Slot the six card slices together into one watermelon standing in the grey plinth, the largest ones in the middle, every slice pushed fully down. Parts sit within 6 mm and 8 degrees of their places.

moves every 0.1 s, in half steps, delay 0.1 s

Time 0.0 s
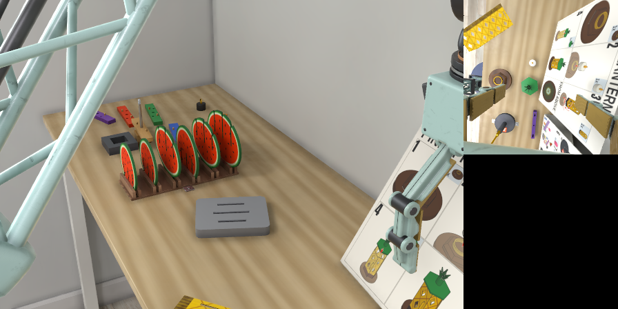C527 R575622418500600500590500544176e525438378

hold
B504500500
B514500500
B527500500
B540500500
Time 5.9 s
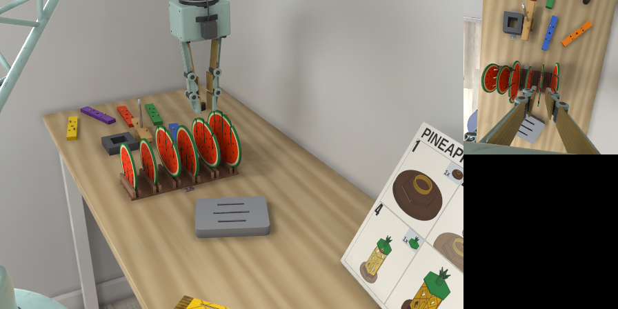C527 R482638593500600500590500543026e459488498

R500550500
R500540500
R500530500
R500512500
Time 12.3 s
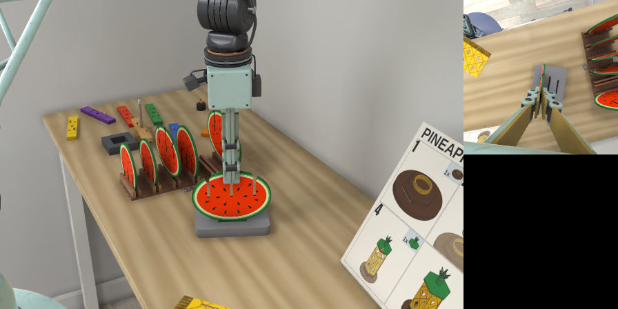C527 R498650527500600502496498600004e475462474

hold
hold
R500498500
R500482500
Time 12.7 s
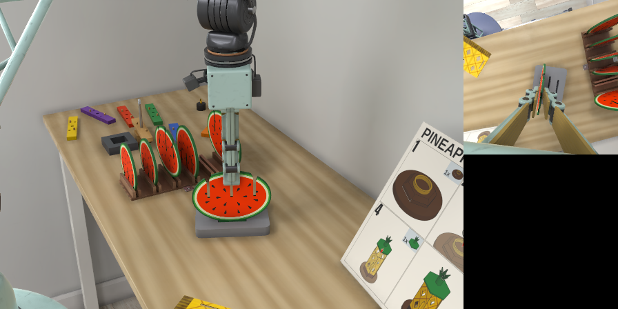C527 R498650527500600502496498600013e475462474

R500462500500500500513
R500438500
R497428504500502500500
R486432521500510500500
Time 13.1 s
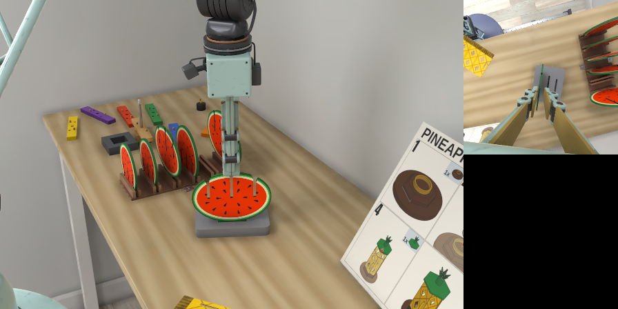C527 R498642527500600502496498600023e474457469

R473446539498520501500
R464462552498528501500
R461474559498534501500
R458484562499536503500
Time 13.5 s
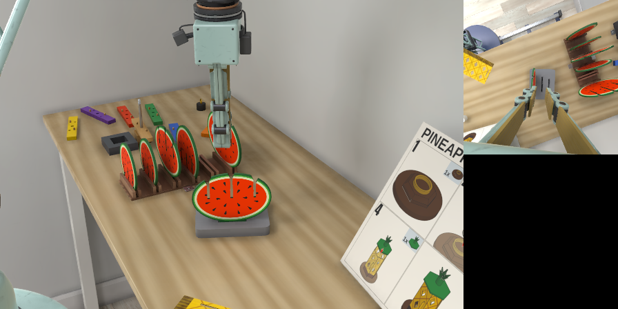C527 R493630534500600502510498599026e467451466

R458490562501538502500
R458492562501538502500
R458492562501536502500
R458498562503536501500
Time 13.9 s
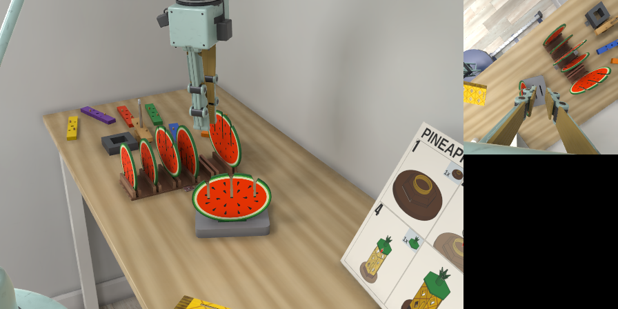C527 R483626548500600501538499592026e460454472

R457502560503536501500
R457504560503536501500
R460508561503536501500
R460514561501536502500
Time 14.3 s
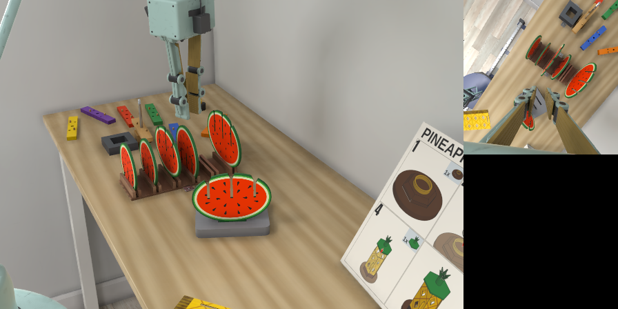C527 R474626561501600500562499578026e454459478

R460516561503538501500
R461524559503538501500
R460528554503534501500
R467540549503526501500
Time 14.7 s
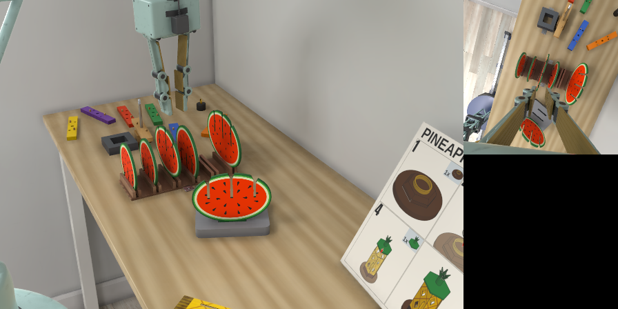C527 R464631576501600500584500554026e447471489

R475548538503520501500
R486540521
R497526506
R501510497503500501500
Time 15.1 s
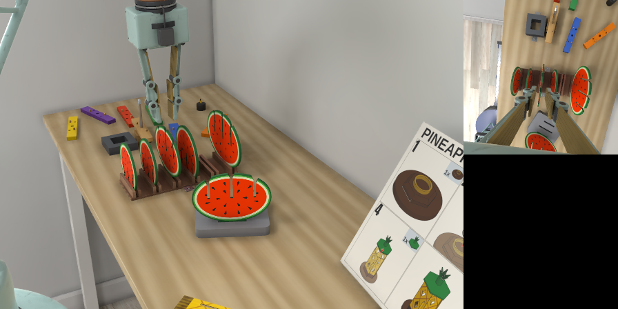C527 R459639583501600499590500543026e445478494

hold
R500502500
hold
hold
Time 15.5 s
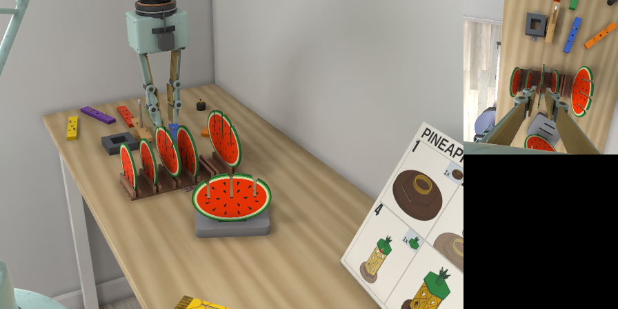C527 R459640583500600500590500543026e446478495

R500514500
R500526500
R501538502
R501538502
